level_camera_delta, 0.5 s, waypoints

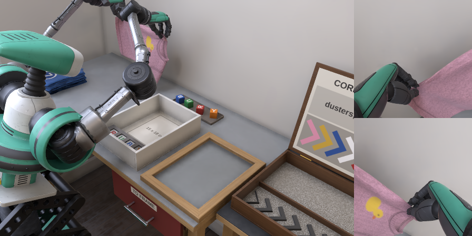R -55 582 1489, 27 92 28, 65 -39 66, 0, tips 14 38 126, 22 52 126, 1 53 127, -13 47 121, -27 49 109. L -237 580 1679, 28 92 28, -66 39 -64, 0, tips 15 -40 124, 22 -51 126, 2 -48 124, -12 -47 122, -28 -49 109. Base. Camera 873, 1 56 83, 100 -2 0

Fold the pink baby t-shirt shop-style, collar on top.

R505483506503500497500t506544476i496475488m504485492r500500500l500500500 L505483505503500497500t506463479i496523489m503509495r500499500l500500500 B500500501
